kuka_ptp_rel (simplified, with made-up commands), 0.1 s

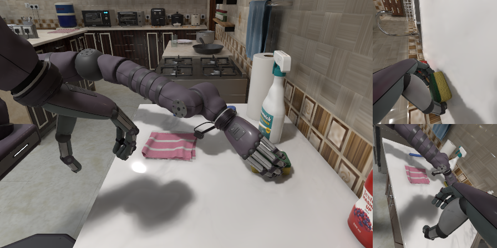R joints 45 13 62 120 -29 28 -8, 550 -150 1061, 0 0 -100, 77 64 0, 60, tips 15 5 139, 21 80 141, 4 79 140, -13 80 136, -27 83 121. L joints 9 80 51 52 -71 18 -67, 927 8 927, 79 8 -61, -9 100 0, 61, tips 15 -5 140, 21 -80 140, 4 -82 140, -13 -78 136, -27 -80 121. Torso joints 538. Camera 713 -488 1306, -1 88 -47, 100 0 -1

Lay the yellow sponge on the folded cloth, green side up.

R: GRIP(59.9)
L: GRIP(48.7)
L: SET_thumb({thumb_x 0.0, thumb_y -1.6, thumb_z 0.0})
L: SET_index({index_x 0.3, index_y 1.5, index_z -0.1})
L: SET_middle({middle_x 0.0, middle_y 1.0, middle_z -0.2})
L: SET_ring({ring_x -0.1, ring_y 1.6, ring_z 0.1})
L: SET_little({little_x 0.0, little_y 1.5, little_z 0.0})
